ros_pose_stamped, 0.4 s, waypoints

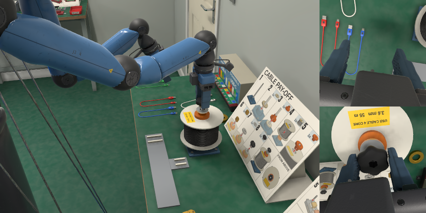R 595 96 1009, 0 0 -100, -10 99 0, 47. L 494 308 1019, 42 0 -91, 0 -100 0, 70. Base. Camera 325 -858 1630, 10 83 -54, 99 -14 -4
right_pose: {position: {x: 0.5950, y: 0.0959, z: 1.0090}, orientation: {x: 0.051, y: -0.999, z: 0.001, w: 0.000}}
right_gripper: {position: 0.0471}
left_pose: {position: {x: 0.4941, y: 0.3076, z: 1.0191}, orientation: {x: -0.977, y: 0.000, z: -0.214, w: 0.000}}
left_gripper: {position: 0.0697}
base: {forward: 0.0000, left: 0.0000, turn_left: 0.000}

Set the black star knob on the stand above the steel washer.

right_pose: {position: {x: 0.5952, y: 0.0959, z: 1.0067}, orientation: {x: 0.051, y: -0.999, z: 0.000, w: 0.000}}
right_gripper: {position: 0.0291}
left_pose: {position: {x: 0.4942, y: 0.3078, z: 1.0191}, orientation: {x: -0.977, y: 0.000, z: -0.214, w: 0.000}}
base: {forward: -0.0001, left: 0.0001, turn_left: 0.000}
